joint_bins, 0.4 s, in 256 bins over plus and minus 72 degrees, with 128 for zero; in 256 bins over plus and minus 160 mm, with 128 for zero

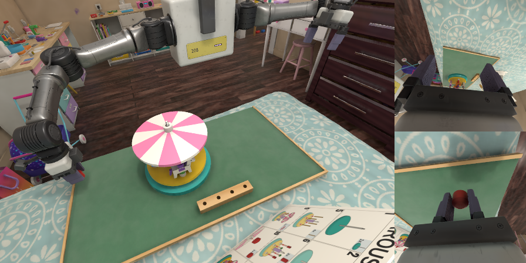R joints 86 78 -98 76 92 -77 -96, 468 -638 87, 1 0 -100, -100 -7 -1, 31. L joints 86 69 -64 118 108 -99 -35, 419 321 290, 1 -24 -97, 100 4 0, 94. Torso joints 167. Base. Camera 926 -345 542, -70 20 -68, 36 93 -9

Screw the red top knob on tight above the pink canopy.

140 129 139 139 125 104 115 53 128 128 128 128 128 128 128 255 128 128 128 128
